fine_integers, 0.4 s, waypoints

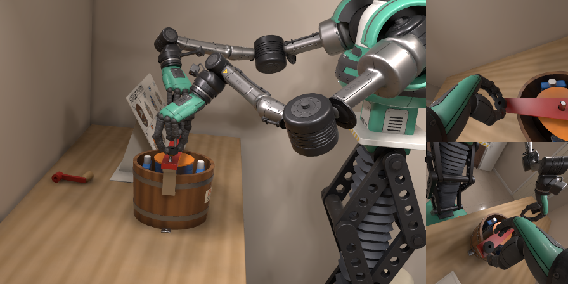R 503 -120 244, 0 0 -100, -49 87 0, 52, tips 14 14 125, 24 80 125, 7 81 125, -10 40 66, -21 39 60. L 505 124 229, 2 -1 -100, -87 -49 -2, 23, tips 15 -24 124, 23 -63 126, 7 -62 125, -10 -43 56, -22 -42 51. Base. Camera 396 1422 645, 1 -96 -29, -100 -3 8
50290,-12022,24384,-7977,30358,-33,5151,1448,1402,12475,2398,8039,12518,670,8068,12525,-962,4020,6609,-2134,3915,5963,50547,12354,22919,-27083,15847,-374,2343,1516,-2386,12437,2283,-6265,12570,653,-6194,12515,-981,-4286,5598,-2186,-4162,5050,0,0,0

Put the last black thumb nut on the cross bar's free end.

50283,-12001,24390,-7994,30374,-2,5156,1455,1372,12476,2395,8060,12519,666,8080,12524,-962,4015,6580,-2119,3917,5973,50646,12392,22749,-27082,15849,-374,842,1516,-3986,12137,2131,-5206,12245,565,-5512,12232,-991,-4307,5594,-2116,-4070,5120,15,33,2
